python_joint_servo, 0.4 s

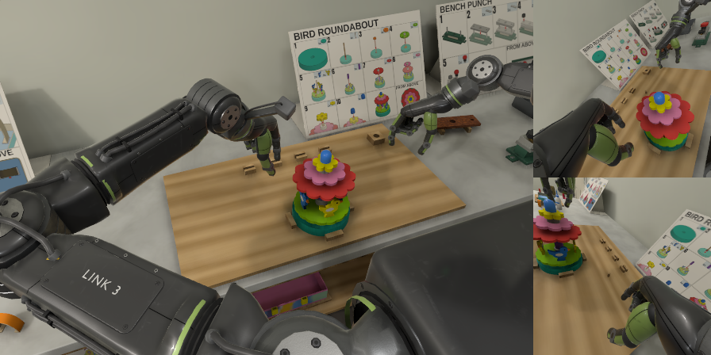R joints 82 61 -89 83 120 -55 -23, 518 -266 89, -21 26 -94, 77 64 0, 36, tips 15 11 125, 15 82 126, 7 43 74, -10 40 66, -21 39 59. L joints 96 50 -90 111 87 -54 34, 475 95 179, -12 -20 -97, -83 55 -1, 17, tips 15 -25 124, 15 -69 126, 7 -43 74, -10 -41 66, -22 -39 59. Torso joints 368. Base. Camera -38 265 641, 70 -21 -68, -32 -95 -4
right.servo_j([1.435, 1.065, -1.560, 1.452, 2.090, -0.953, -0.410])
right.gripper.move(0.036)
right.move_thumb(0.015, 0.011, 0.125)
right.move_index(0.015, 0.082, 0.126)
right.move_middle(0.007, 0.043, 0.074)
right.move_ring(-0.010, 0.040, 0.066)
right.move_little(-0.021, 0.039, 0.059)
left.servo_j([1.669, 0.873, -1.566, 1.933, 1.517, -0.945, 0.600])
left.gripper.move(0.017)
left.move_thumb(0.015, -0.025, 0.124)
left.move_index(0.015, -0.069, 0.126)
left.move_middle(0.007, -0.043, 0.074)
left.move_ring(-0.010, -0.041, 0.066)
left.move_little(-0.022, -0.039, 0.059)
torso.move(0.368)
base.move(0.000, 0.000, 0.000)

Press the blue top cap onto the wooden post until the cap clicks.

right.servo_j([1.434, 1.064, -1.560, 1.451, 2.090, -0.954, -0.410])
right.move_index(0.015, 0.083, 0.126)
right.move_middle(0.007, 0.043, 0.073)
left.servo_j([1.504, 1.026, -1.522, 1.744, 1.775, -0.901, 0.083])
left.move_index(0.015, -0.068, 0.126)
left.move_middle(0.006, -0.043, 0.074)
left.move_little(-0.021, -0.039, 0.059)
